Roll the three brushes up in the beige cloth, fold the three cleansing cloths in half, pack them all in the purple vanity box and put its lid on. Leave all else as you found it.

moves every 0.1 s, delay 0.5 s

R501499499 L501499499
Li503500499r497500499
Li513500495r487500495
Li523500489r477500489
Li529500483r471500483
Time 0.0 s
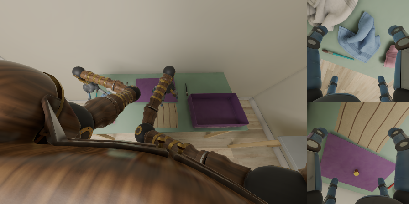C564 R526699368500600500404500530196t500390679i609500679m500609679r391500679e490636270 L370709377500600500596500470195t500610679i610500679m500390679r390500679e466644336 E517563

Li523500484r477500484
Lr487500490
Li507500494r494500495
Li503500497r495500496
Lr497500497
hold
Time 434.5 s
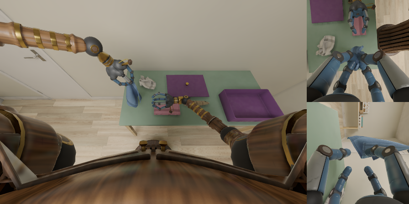C563 R501706358400509500494430571060t500461679i540500679m500540679r460500679e614656273 L460639361542591500559473424003t500511676i513500677m506489676r489501676e354528308 E500562

hold
hold
hold
hold
hold
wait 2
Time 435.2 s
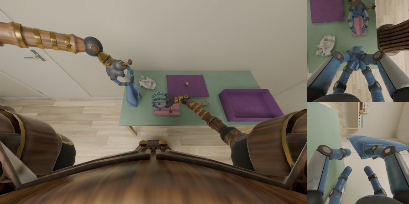C563 R501706358400509500494430571060t500461679i540500679m500540679r460500679e614656273 L460639361542591500559473424003t500511676i513500677m506489676r489501676e354528308 E500562

hold
hold
hold
hold
hold
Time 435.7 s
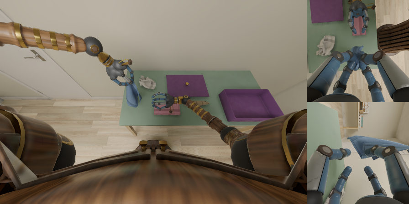C563 R501706358400509500494430571060t500461679i540500679m500540679r460500679e614656273 L460639361542591500559473424003t500511676i513500677m506489676r489501676e354528308 E500562

hold
hold
hold
hold
hold
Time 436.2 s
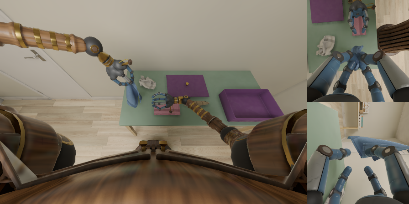C563 R501706358400509500494430571060t500461679i540500679m500540679r460500679e614656273 L460639361542591500559473424003t500511676i513500677m506489676r489501676e354528308 E500562

hold
hold
hold
hold
hold
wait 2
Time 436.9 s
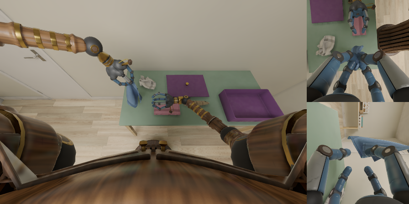C563 R501706358400509500494430571060t500461679i540500679m500540679r460500679e614656273 L460639361542591500559473424003t500511676i513500677m506489676r489501676e354528308 E500562

hold
hold
hold
hold
hold
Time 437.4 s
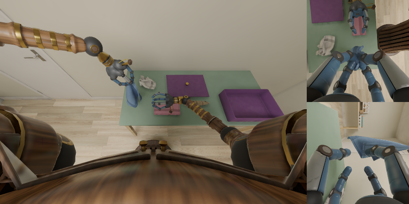C563 R501706358400509500494430571060t500461679i540500679m500540679r460500679e614656273 L460639361542591500559473424003t500511676i513500677m506489676r489501676e354528308 E500562

hold
hold
hold
hold
hold
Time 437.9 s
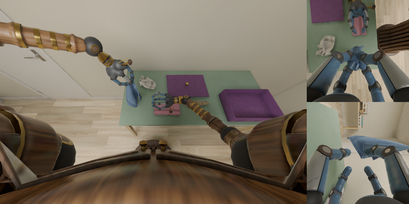C563 R501706358400509500494430571060t500461679i540500679m500540679r460500679e614656273 L460639361542591500559473424003t500511676i513500677m506489676r489501676e354528308 E500562

hold
hold
hold
hold
hold
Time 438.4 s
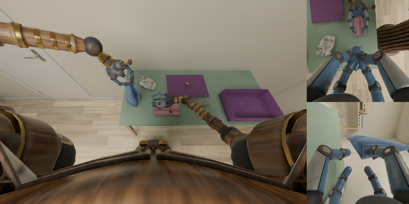C563 R501706358400509500494430571060t500461679i540500679m500540679r460500679e614656273 L460639361542591500559473424003t500511676i513500677m506489676r489501676e354528308 E500562

hold
hold
hold
hold
hold
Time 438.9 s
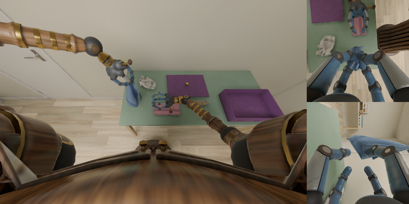C563 R501706358400509500494430571060t500461679i540500679m500540679r460500679e614656273 L460639361542591500559473424003t500511676i513500677m506489676r489501676e354528308 E500562

R500499499i499500500m500499500r501500500 L500499498499497500500e501505502
R499499499t500501500 L500499498497494500500e498507501
R498498499t500503499i495500498m500496499r504500499 L500499498496493500500
R497498500501501501500t500502500i499500500m500499500r501500500 L500499498496492500500
R496497500t500502500i496500499m500496499r504500499 L501499498496490500500
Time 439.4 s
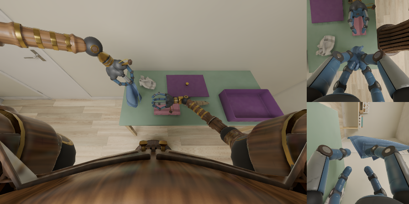C563 R501706358400509500494430571060t500461679i540500679m500540679r460500679e614656273 L460639361542591500559473424003t500511676i513500677m506489676r489501676e354528308 E500562

R495497500500501500500t500500501i500500501m500500501r500500501 L501499498496489500500e500503501
R494496500500502500500t500502499i497500499m500496499r503500499 L501499498495489500500
R493496501t500500501i501500501m500500501r500500501e498501503 L501499497494489500500
R492496501500501501500e497501504 L500499497494488500500e499505502
R493496501500501501500t500500501i500500501r500500501e496501503 L500500498494487500500e495512500
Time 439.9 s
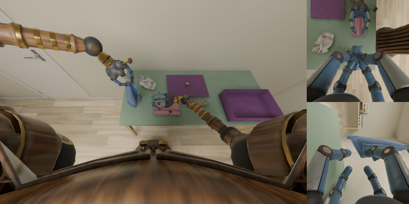C563 R500705359400508501494429571055t500463678i537500678m500537678r463500678e613657273 L460639361543591500566469432003t500511676i513500677m506489676r489500676e353529307 E500562

R492495501500502501500 L501500498494487500500
R492495501t500502499m500498499 L501499497494487500500
R492496500500502500500m500499500r501500500 L501499496494487500500e503497502
R492496501i498500499m500498499 L501499497494487500500e500502501
R492496501500502501500t500501500i499500500m500499500r501500500 L501499497494487500500e499505501
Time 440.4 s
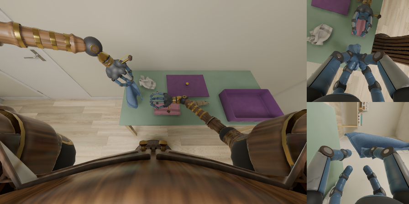C563 R496703360400508503496429571053t500463679i536500679m500536679r464500679e612657273 L460639360542591500579463451003t500511675i513500677m506489676r489500676e353528307 E500562

R492495501t500501500i498500500m500498500r502500500 L500499497494487500500
R493495501t500502499i496500498m500496498r505500498 L500499498494487500500
R494496501500501500500t500501500i499500500m500498500r502500500 L501499498495488501500
R494497500500502501500t500502500i496500499m500497499r504500499 L502499498495489501500
R495497500t500500501i500500501m500500501r500500501 L501499497495489500500
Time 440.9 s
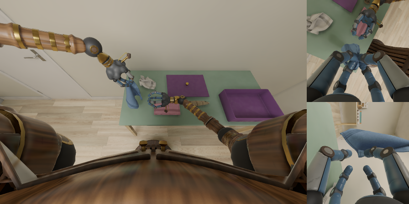C563 R492701361400507506499429571051t500465679i535500679m500535679r465500679e611658273 L460639360543590500588458477003t500511675i513501677m506489676r489500676e353529307 E500562

R496497500501501500500t500502499i497500499m500497499r503500499 L500499498496490500500
R497497500501501500500t500505498i493500497m500492497r508500497 L500499498496491500500
R498498499500501500500t500501500i499500500m500499500r501500500 L501499498496492500500
R499499499500501500500t500502500i496500499m500497499r504500499 L501499499497494500500
R500499499t500498501i504500502m500505502r495500502 L501499499498496500500
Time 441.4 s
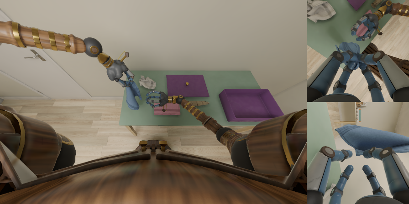C563 R488700362400506508502430571046t500467678i532500678m500532678r468500678e609659272 L460639359542591500591458502002t500511675i513501677m506489676r489500676e354526307 E500562

R500499499t500499501
hold
hold
hold
hold
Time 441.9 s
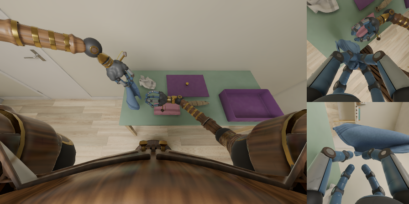C563 R486699363401506510503429571039t500470678i528500677m500528677r472500677e608660272 L460639359542591500589459520002t500511675i513501677m506489676r489500676e355523307 E500562

hold
hold
hold
hold
hold
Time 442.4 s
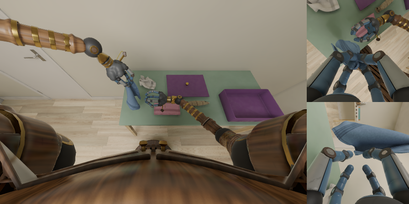C563 R486699363401506510503429570044t500468679i531500678m500532678r469500679e608660272 L460639359542591500588459522002t500511675i513501677m506489676r489500676e355523307 E500562

hold
hold
hold
hold
hold
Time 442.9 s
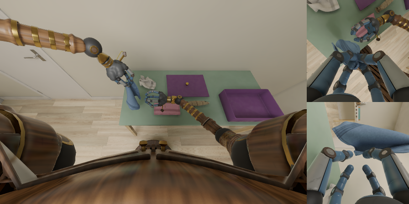C563 R485699363401506510503429570044t500468679i531500678m500532678r469500679e608660272 L460639359542591500588459522002t500511675i513501677m506489676r489500676e355523307 E500562

hold
hold
hold
hold
hold
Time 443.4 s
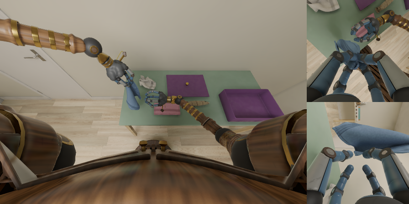C563 R486699363401506510503429570044t500468679i531500678m500532678r469500679e608660272 L460639359542591500588459522002t500511675i513501677m506489676r489500676e355523307 E500562

hold
hold
hold
hold
hold
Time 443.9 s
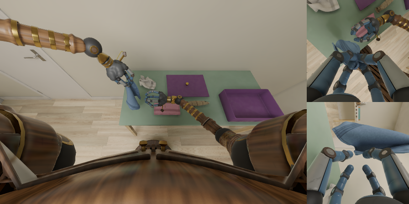C563 R486699363401506510503429570044t500468679i531500678m500532678r469500679e608660272 L460639359542591500588459522002t500511675i513501677m506489676r490500676e355523307 E500562

hold
hold
hold
hold
hold
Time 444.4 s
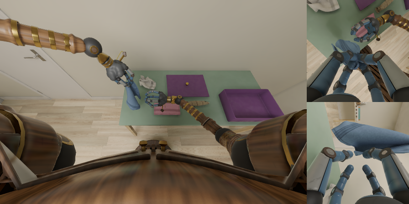C563 R486699363401506510503429570044t500468679i531500678m500532678r469500679e608660272 L460639359542591500588459522002t500511675i513501677m506489676r490500676e355523307 E500562

hold
hold
hold
hold
hold
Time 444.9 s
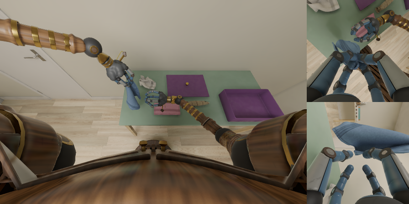C563 R486699363401506510503429570044t500468679i531500678m500532678r469500679e608660272 L460639359542591500588459522002t500511675i513501677m506489676r490500676e355523307 E500562

hold
hold
hold
hold
hold
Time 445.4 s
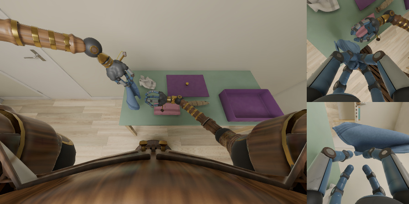C563 R486699363401506510503429570044t500468679i531500678m500532678r469500679e608660272 L460639359542591500588459522002t500511675i513501677m506489676r490500676e355523307 E500562

hold
hold
hold
hold
hold
hold
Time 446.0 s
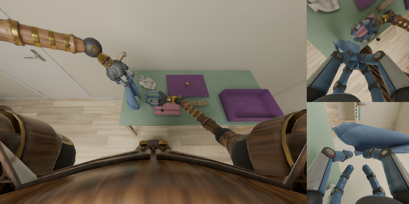C563 R486699363401506510503429570044t500468679i531500678m500532678r469500679e608660272 L460639359542591500588459522002t500511675i513501677m506489676r490500676e355523307 E500562

hold
hold
R499499498500502500500
R496500497500504500500
R492500495500505500500m500499500e497504491
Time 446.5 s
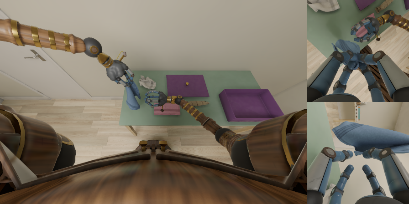C563 R486699363401506510503429570044t500468679i531500678m500532678r469500679e608660272 L460639359542591500588459522002t500511675i513501677m506489676r490500676e355523307 E500562

R489500494500506501500e496505490
R487499494500507501500e494506489
R487500495500507500500m500501500e492506488
R487500496500506500500t500501500m500500501r501500500
R489500498500506500500t500502500i499500500m500499500
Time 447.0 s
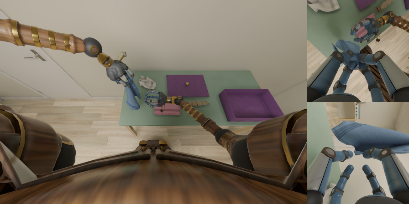C563 R485699362401506513505429570044t500469679i531500678m500532678r469500679e607661270 L460639359542591500588459522002t500511675i513501677m506489676r490500676e355523307 E500562

R491499500500505500500t500503499i496500499m500496499r504500499
R492499501500504500500t500501500i499500500m500498500r502500500
R492499502500504500500t500502499i498500499m500497499r503500499
R492499502500504500500t500505498i494500497m500493497r506500497
R493499501500504500500t500501500i499500500m500499500r501500500
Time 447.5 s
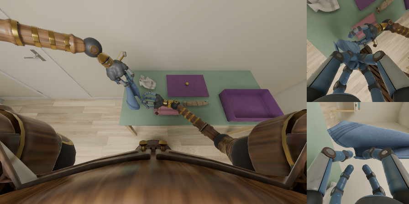C563 R478699361403505524514429570044t500469679i531500678m500532679r469500679e605664263 L460639359542591500588459522002t500511675i513501677m506489676r490500676e355523307 E500562

R494499501500504500500t500502499i496500499m500496499r504500499
R495499501500503500500t500498501i504500502m500503502r497500502
R496499500500502500500t500503499i496500499m500496499r504500499
R498500500t500499502i502500502m500501502r499500502
R499500501t500500501i499500500m500499500r501500500
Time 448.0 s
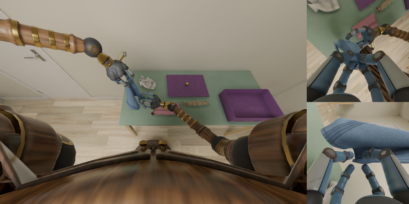C563 R473699362405505532519429568035t500472678i528500677m500527677r473500677e601666261 L460639359542591500588459522002t500511675i513501677m506489676r490500676e355523307 E500562

Rt500506497i491500496m500490495r510500495
R499499500t500504500i497500501m500497501r503500501
R500499501t500503501m500499502r501500502
R500499501t500501502i501500503m500501503r499500503
Rt500501500i499500500m500499500r501500500
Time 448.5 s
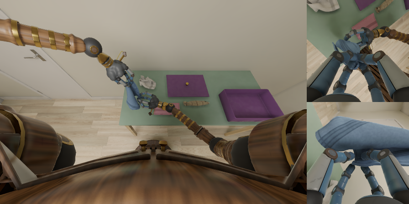C563 R470699364407505537523430567031t500474678i525500677m500525678r475500678e598667260 L460639359542591500588459522002t500511675i513501677m506489676r490500676e355523308 E500562

Rt500507497i489500495m500489495r511500495
Rt500504500i495500500m500497500r504500500
Rt500503498i495500497m500495497r505500497
Rt500509495i487500492m500487492r513500492
Rt500516491i477500486m500477486r523500486
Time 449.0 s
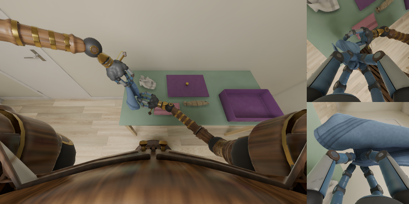C563 R469699365407505537523430567025t500478679i523500679m500522679r478500679e597667260 L460639359542591500588459522002t500511675i513501677m506489676r490500676e355523307 E500562

Rm501479487r521499487
Rt500513492i481502488m502480488r520498487
Ri481502488m502480487r521498487
Rt500513492
hold
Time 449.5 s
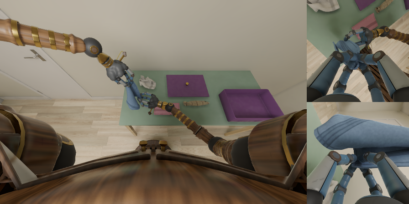C563 R469699365407505537523430567010t500484676i515499675m499514675r486501675e597667260 L460639359542591500588459522002t500511675i513501677m506489676r490500676e355523307 E500562

Rr521498486
hold
hold
hold
hold
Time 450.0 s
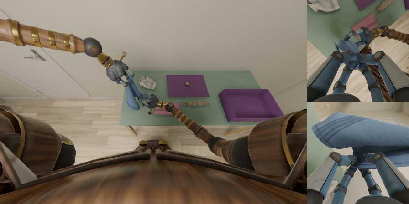C563 R469699365407505537523430567005t500487675i512497674m498511675r488502675e597667260 L460639359542591500588459522002t500511675i513501677m506489676r490500676e355523308 E500562

Ri480503487
hold
hold
hold
hold
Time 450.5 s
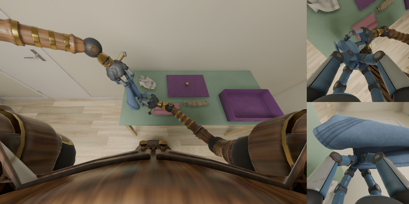C563 R469699365407505537523430567005t500487676i512497674m498511675r488502675e597667260 L460639359542591500588459522002t500511675i513501677m506489676r490500676e355523308 E500562

hold
hold
hold
hold
hold
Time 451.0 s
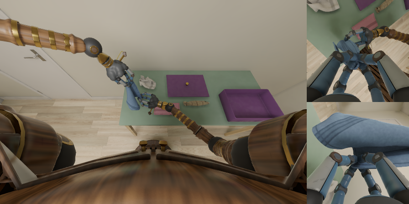C563 R469699365407505537523430567005t500487676i512498674m498511675r488502675e597667260 L460639359542591500588459522002t500511675i513501677m506489676r490500676e355523308 E500562

hold
hold
R502499499500498499500 L500499499501502499500
R503499499500496497500 L500500499502503499500
R506498498500494496500 L499501499502504499500
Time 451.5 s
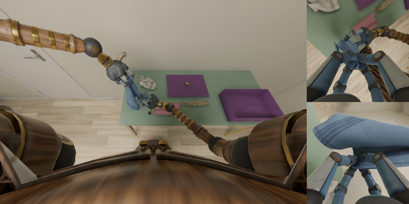C563 R469699365407505537523430567005t500487676i512498674m498511675r488502675e597667260 L460639359542591500588459522002t500511675i513501677m506489676r490500676e355523308 E500562

R508497499499493496500 L498501498502505498500
R510496499499492496500 L497502498502506497500e492514496
R510496498499491495500 L496502499502506497500
R511496498499491495500e520481529 L496503499502506498500
R512495497499491495500 L495503499502507498500
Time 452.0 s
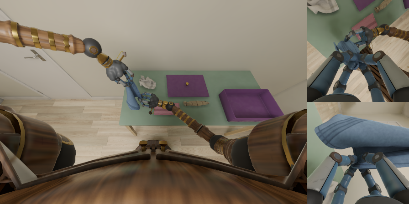C563 R470699365406508533518429568005t500487676i512498674m498511675r488502675e600666263 L460639359543590500589457518002t500511675i513501677m506489676r490500676e354525307 E500562

R513495497499490495500 L495503499503507497500
R513495498499490494500 L494504499503507497500
R512495498499490494500 L494504498503507497500
R511494498499490495500 L494504498503507497500
R511494497498490495500 L493504499502507498500
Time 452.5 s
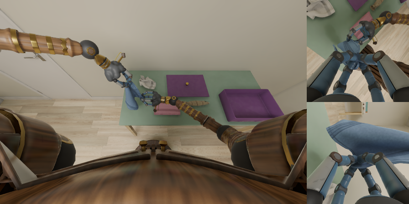C563 R475698363403517518501430571005t500487676i511498674m498511675r488502675e610658276 L457641359547588498588453506002t500511675i513501677m506489676r489500676e350531304 E500562

R510494497499491495500 L494505499502507498500
R509494498499492493500 L494505499503507497500
R507493497499494492500e509472529 L493505497503506496500
R507492496499495491500e510470528 L491505498504506496500
R507491496499495491500e508471527 L490506498504506497500
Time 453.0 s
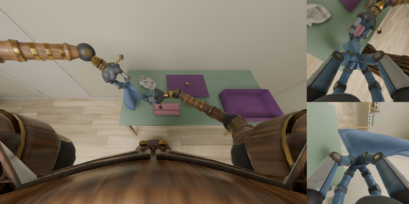C563 R481696362404527499480433571005t500487676i511497674m498511675r488502675e618647289 L453643359552585496585448492002t500511675i513500677m506489676r489500676e344541299 E500562

R507490496499495491500 L490506497503507497500
R507490496499495491500 L490507497503507496500
R507489496498495491500 L489508498503507496500
R506489496498495491500 L489508498503507496500
R506489496499494491500 L489508497504506497500
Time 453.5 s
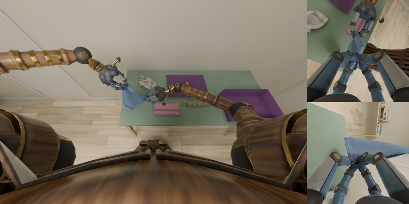C563 R485693360410541487463439569005t500487676i511497674m498511675r488502675e624634303 L449647358557582494580444478002t500511675i513500677m505489676r489501676e340552294 E500562

R505488496499494491500 L490508496504506497500
R505488496499495491500e494469524 L491508496503507496500
R505489496499495492500e493470522 L491508496503507496500
R503489497499495492500e490473521 L492509497503506497500
R502489497499496491500 L494508497503506497500
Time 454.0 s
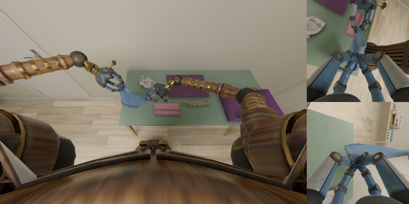C563 R489688358419555478447448567005t500487676i511497674m498511675r488502675e627617316 L443651358562578491571440465002t500511675i513500677m505489676r489501676e336564287 E500562

R502490496500498491500 L495508497503505497500
R502490496501501491500 L495509496503505497500e501514497
R502489495501503491500 L496510495503505497500e501514497
R502488495502503491500 L496510495504505496500e502517496
R501488495502503491500 L496511496504505496500
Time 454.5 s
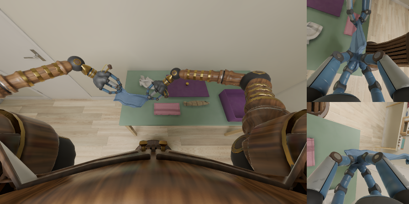C563 R491683357432567470433459562005t500487676i511497674m498511675r488502675e624600327 L438656356566574488562437453002t500511676i513500677m505489676r489501676e334574281 E500562

R500488495502503491500 L496511496503504497500
R501488495502503491500 L496511496503504497500
R501488495502502491500 L496510496503504497500
R501490494501502491500e481469512 L497510496503504497500
R501491495501503492500e479470511 L498509496503505497500
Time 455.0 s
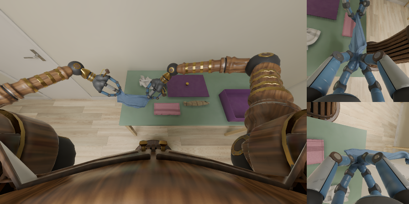C563 R492678355444578474429470564005t500487676i511497674m498511675r488502675e621583336 L435662354570570487552437443002t500511676i513500677m505489676r489501676e334583277 E500562

R501491496502502492500e481474509 L498508497503504497500
R501492497502502493500e483479507 L499506498503503498500
R500495497501502494500r522498486 L499504498502503498500
R501497497501501495500 L499502498502503499500
R501498498500501497500
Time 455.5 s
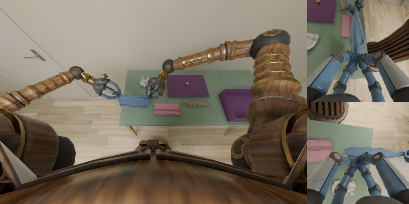C563 R492673353456588479429480567005t500487676i511497674m498511675r488502675e613563343 L433668353574566485543437436002t500511676i513500677m505489676r489501676e336591274 E500562

R502498499
L501499499500500500500
hold
hold
hold
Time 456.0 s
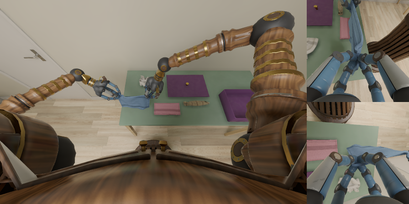C563 R492670352466592483429487569005t500487676i511497674m498511675r488502675e604552346 L432671352575563483537438431002t500511676i513500677m505489676r489502676e337596273 E500562

hold
hold
hold
hold
hold
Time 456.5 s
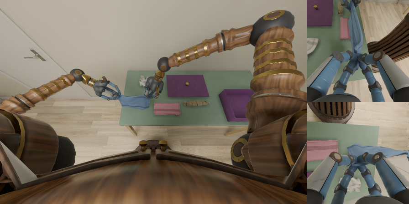C563 R492670352466593483429487570005t500487676i511498674m498511675r488502675e604551346 L432671352576563483537438431002t500511676i513500677m505489676r489502676e337597273 E500562

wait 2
R502501498 L501500497500500499500
R502502496501500500500m502479486 L501502496500500497500
R503503493 L502504494501500496500
R504505492 L502505492501499495500
R505507490 L502507491500499494500
R505508490501500500500 L502509490500499494500
R505509490e498501501 L502510490501499494500
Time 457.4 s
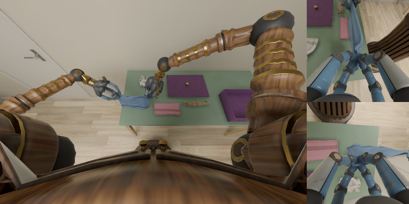C563 R492670352466593483429487570005t500487676i511497674m498511675r488502675e604551346 L432671352576563483536438431002t500511676i513500677m505489676r489502676e337597272 E500562

R505510490501500500500 L502511490501500494500
R504511490 L502511491501500494500e506516493
R504510492501501500500 L502511492501499495500e506515494
R504510494 L502511493500499495500e507515494
R503509495 L501510495500500495500e507515497
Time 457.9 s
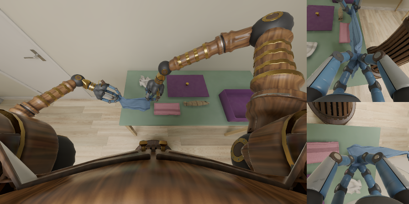C563 R493674348466593484429487569005t500487676i511497674m498511675r488502675e604552346 L433675348582555484531434431003t500511676i513500677m505489676r489502676e339606266 E500562

R502509497 L501510497500500496500e507512502
R502510499 L501509499500501498500
R502510500 L500509500500501498500
R501509499499499500500 L500510500500501498500
R501508499 L501509499500501498500
